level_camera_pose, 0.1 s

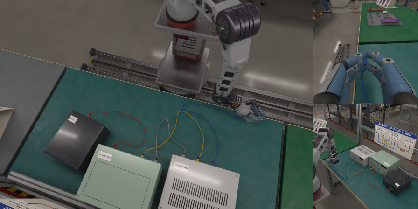R 459 1019 377, 82 49 -29, -33 0 -94, 0, tips 18 -3 146, 18 6 148, -18 6 147, -18 -9 147. Base. Camera 1092, -5 91 41, 100 6 0
R615755344582549471467500406000t500500500i500500500m500500500r500500500 B500500500

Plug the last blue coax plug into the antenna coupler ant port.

R602749343579549463458500409000t500534473i500450454m500452458r500550458
